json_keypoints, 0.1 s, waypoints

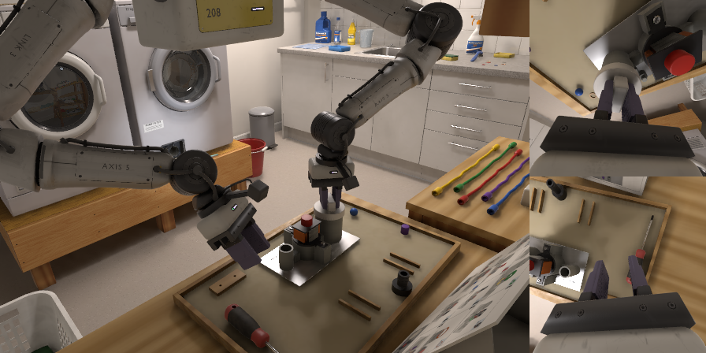R 348 -223 163, 55 25 -80, 42 -91 1, 34. L 291 72 120, 0 0 -100, -65 -76 0, 17. Base. Camera 761 -579 570, -65 62 -43, 70 71 -4
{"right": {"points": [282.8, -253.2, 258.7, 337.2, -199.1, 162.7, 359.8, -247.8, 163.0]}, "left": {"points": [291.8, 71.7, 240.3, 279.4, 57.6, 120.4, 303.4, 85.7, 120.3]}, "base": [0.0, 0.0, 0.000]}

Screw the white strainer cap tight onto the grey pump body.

{"right": {"points": [282.6, -252.9, 258.9, 336.9, -198.5, 162.7, 359.5, -248.3, 162.9]}, "left": {"points": [291.4, 71.7, 240.5, 266.3, 42.2, 120.6, 315.9, 101.1, 120.4]}, "base": [0.0, 0.1, 0.000]}
